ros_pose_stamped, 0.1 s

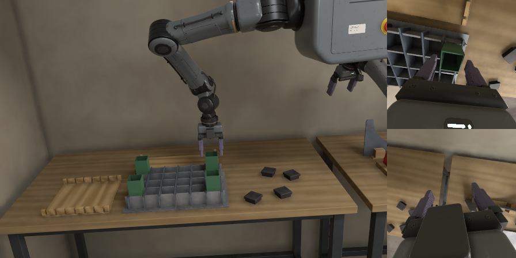R 408 -209 290, 43 4 -90, 15 -99 2, 94. L 307 396 123, -1 1 -100, -19 -98 -1, 68. Base. Camera -1074 647 742, 93 -13 -34, -16 -98 -8
right_pose: {position: {x: 0.4078, y: -0.2092, z: 0.2902}, orientation: {x: -0.972, y: -0.074, z: -0.223, w: 0.005}}
right_gripper: {position: 0.0940}
left_pose: {position: {x: 0.3070, y: 0.3964, z: 0.1234}, orientation: {x: -0.996, y: 0.094, z: 0.003, w: 0.003}}
left_gripper: {position: 0.0681}
base: {forward: 0.0000, left: 0.0000, turn_left: 0.000}

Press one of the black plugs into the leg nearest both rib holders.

right_pose: {position: {x: 0.4076, y: -0.2093, z: 0.2902}, orientation: {x: -0.972, y: -0.074, z: -0.223, w: 0.005}}
left_pose: {position: {x: 0.2813, y: 0.3835, z: 0.1433}, orientation: {x: -0.991, y: 0.135, z: 0.003, w: 0.004}}
